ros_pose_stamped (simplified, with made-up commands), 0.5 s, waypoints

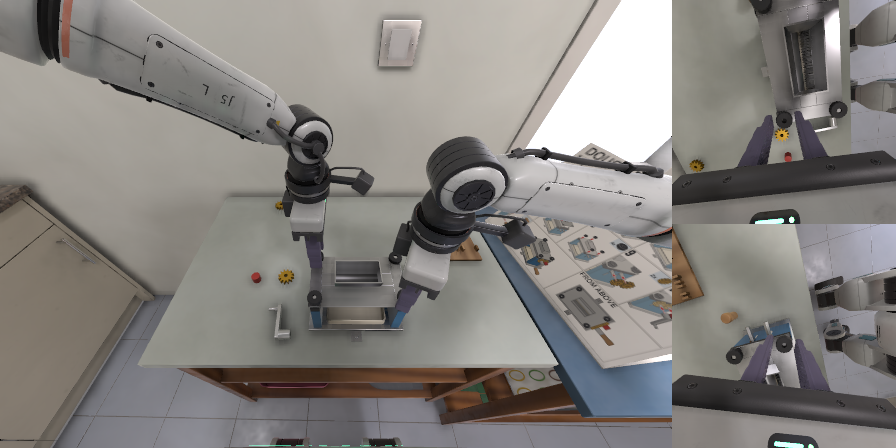R 346 -130 137, 0 0 -100, -91 41 0, 37. L 439 40 138, 0 -1 -100, -100 3 0, 37. Base. Head 0 46. Camera 151 0 525, 70 0 -72, 0 -100 0
right_pose: {position: {x: 0.3463, y: -0.1301, z: 0.1370}, orientation: {x: -0.542, y: 0.841, z: -0.001, w: 0.001}}
right_gripper: {position: 0.0368}
left_pose: {position: {x: 0.4386, y: 0.0405, z: 0.1378}, orientation: {x: 0.696, y: -0.718, z: 0.003, w: 0.001}}
left_gripper: {position: 0.0368}
base: {forward: 0.0000, left: 0.0000, turn_left: 0.000}
head: {pan: -0.001, tilt: 0.800}

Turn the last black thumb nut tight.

right_pose: {position: {x: 0.3463, y: -0.1301, z: 0.1329}, orientation: {x: -0.542, y: 0.841, z: -0.001, w: 0.001}}
right_gripper: {position: 0.0000}
left_pose: {position: {x: 0.4383, y: 0.0403, z: 0.1346}, orientation: {x: 0.695, y: -0.719, z: 0.004, w: 0.001}}
left_gripper: {position: 0.0000}
head: {pan: -0.003, tilt: 0.800}
